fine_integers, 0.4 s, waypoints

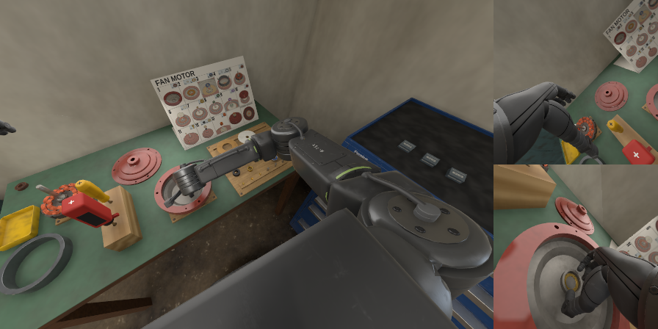R 486 35 12, 0 0 -100, 96 28 0, 24, tips 13 14 91, 13 64 91, 5 37 62, -8 34 55, -18 34 48. L 502 271 351, 0 0 -100, -100 0 0, 81, tips 13 10 103, 18 -89 104, 3 -90 105, -11 -90 102, -24 -88 86. Base. Camera 120 -32 566, 53 -28 -80, -46 -89 0
48604,3516,1212,18849,25095,11,2360,1329,1399,9087,1338,6386,9146,540,3653,6192,-806,3396,5537,-1808,3377,4766,50215,27098,35117,22211,-22196,-27,8060,1266,1034,10330,1774,-8906,10425,333,-8956,10524,-1054,-9009,10211,-2366,-8789,8573,0,0,0

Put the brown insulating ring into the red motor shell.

48574,3492,2895,18848,25094,10,2378,1322,1389,9090,1306,6397,9146,541,3655,6175,-806,3409,5475,-1808,3327,4915,50217,27114,35112,22223,-22209,-57,8060,1266,1034,10330,1774,-8906,10425,333,-8956,10524,-1054,-9009,10211,-2366,-8789,8573,-2,-4,-2
